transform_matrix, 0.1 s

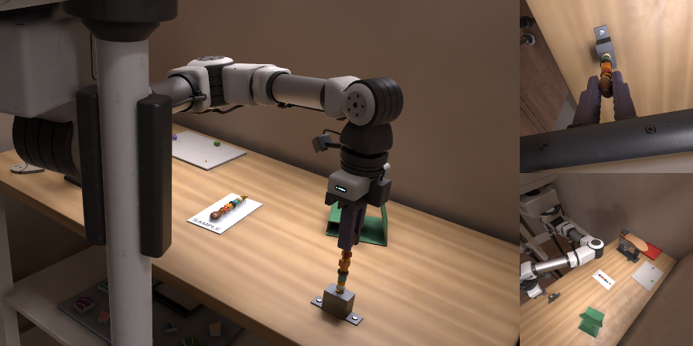R 406 -379 142, 0 -1 -100, 93 -38 1, 15. Base. Camera -351 -400 572, 89 20 -41, 26 -96 9
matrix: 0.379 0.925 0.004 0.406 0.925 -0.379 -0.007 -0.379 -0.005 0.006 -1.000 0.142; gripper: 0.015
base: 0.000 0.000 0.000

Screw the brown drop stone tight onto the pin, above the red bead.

matrix: 0.380 0.925 0.004 0.405 0.925 -0.380 -0.007 -0.379 -0.005 0.006 -1.000 0.142; gripper: 0.029
